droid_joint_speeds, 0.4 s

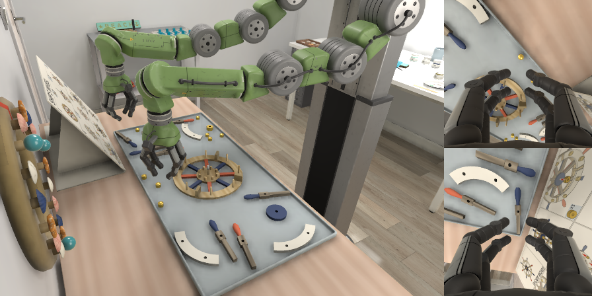R joints 13 50 14 34 139 121 110, 673 -336 118, 0 0 -100, 97 26 0, 27, tips 18 -21 147, 18 21 146, -18 21 146, -18 -21 146. L joints -14 43 28 26 139 119 -72, 660 51 117, 0 0 -100, 70 -71 0, 25, tips 18 21 147, 18 -20 147, -18 -20 147, -18 20 147. Torso joints 727. Base. Camera 881 723 630, -43 -72 -54, -87 50 3

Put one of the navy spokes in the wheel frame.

[0.00, 0.02, -0.03, 0.00, 0.01, -0.01, 0.01, 0.78, 0.000, 0.000, 0.000, 0.000, 0.000, 0.000, 0.000, 0.000, 0.000, 0.000, 0.000, 0.000, 0.00, 0.00, 0.01, -0.01, 0.01, -0.01, 0.01, 0.80, 0.000, 0.000, 0.000, 0.000, 0.000, 0.000, 0.000, 0.000, 0.000, 0.000, 0.000, 0.000, -0.094, 0.000, 0.000, 0.000]
